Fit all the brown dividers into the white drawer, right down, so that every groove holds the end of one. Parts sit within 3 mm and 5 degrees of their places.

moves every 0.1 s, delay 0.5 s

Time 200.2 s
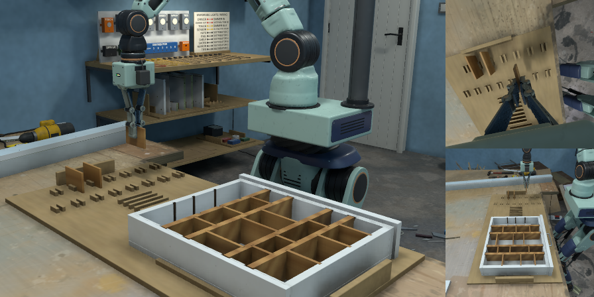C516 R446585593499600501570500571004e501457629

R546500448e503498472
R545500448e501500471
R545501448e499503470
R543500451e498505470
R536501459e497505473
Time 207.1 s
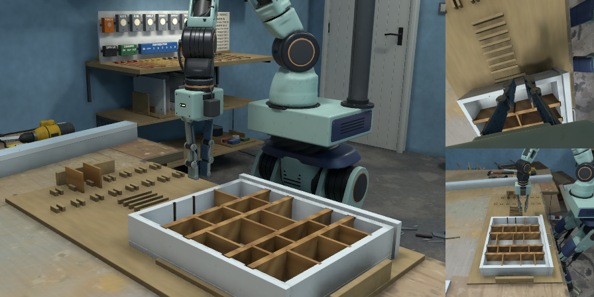C516 R480594545500600500570500571024e498458600

R445500538
R445500539
R447501537
R448501535
R451504533
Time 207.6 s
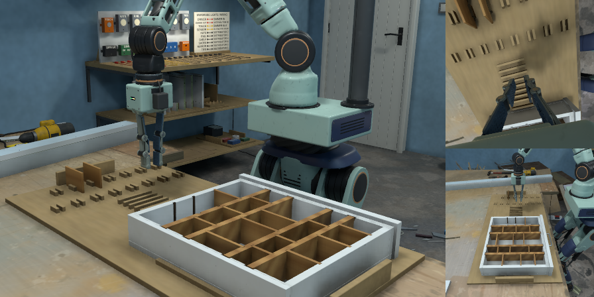C516 R450594565500600501570499571024e489464616

R458508529
R469512521
R482512512
R492510505e494509504
R497506501
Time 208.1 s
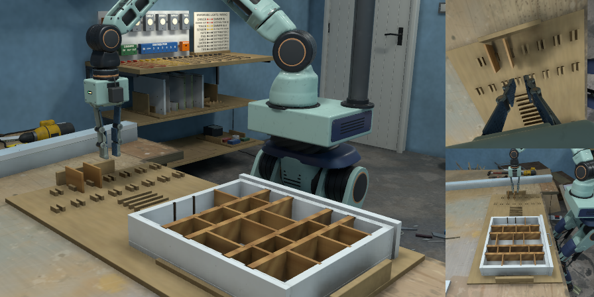C516 R422594585501600501570499571024e480475627

R499504500
hold
hold
hold
hold
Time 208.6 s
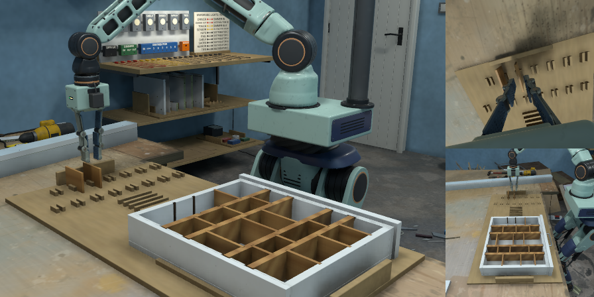C516 R412600591500600501570499571024e474482630

hold
R500506500
R501513499500499499500
R501518499
R500519500500500500500
R500516500
R500512500
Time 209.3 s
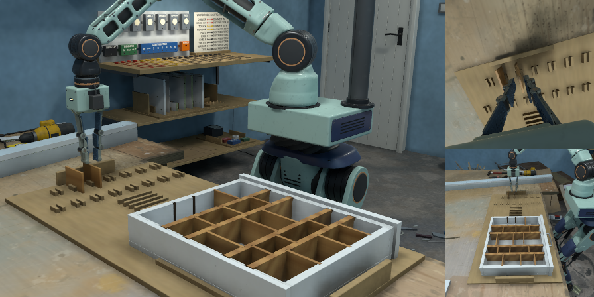C516 R412601591500600501570500571024e474483630

R500506500
R500503500500500500476
R500501500
hold
hold
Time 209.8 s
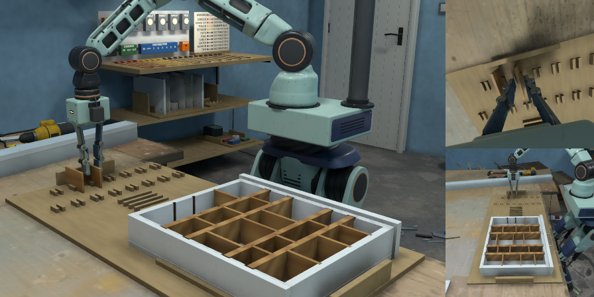C516 R412609591500600501570499572024e471487629

hold
hold
R500498500
R500489500
R500478500
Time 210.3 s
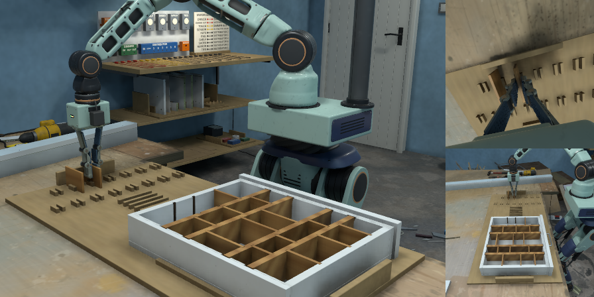C516 R412611591501600501570499572005e470488629

R501464500
R503456498
R511456490
R521463480
R533476469e518477490
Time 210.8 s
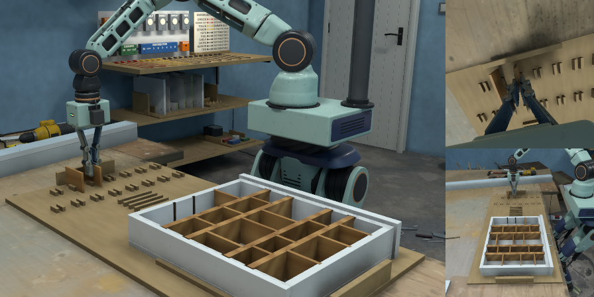C516 R412609591500600501570499572004e471487629

R543488460
R547497455
R550499452
R549500453
R550500453
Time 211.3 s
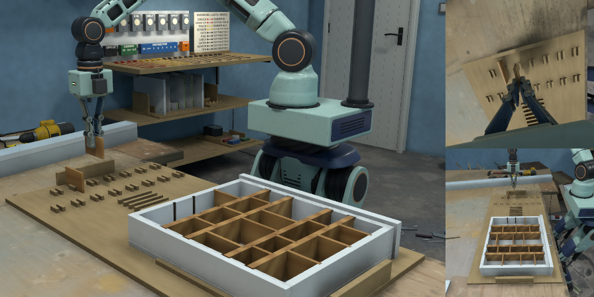C516 R419587585500600501570500572004e483471627

R551500452e510491476
R551500453e509494475
R551500453e509495473
R550500453e508497471
R549500454e507499470
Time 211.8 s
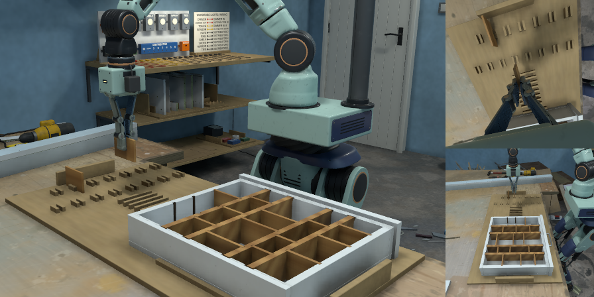C516 R445585561500600501570499572004e491462613

R548500455e507501470
R540501463
R532503470
R520504481
R510505490
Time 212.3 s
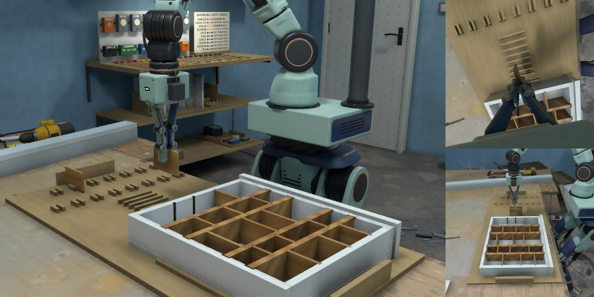C516 R473585535500600501570499571004e496460597

R503504497
hold
R500501500
hold
hold
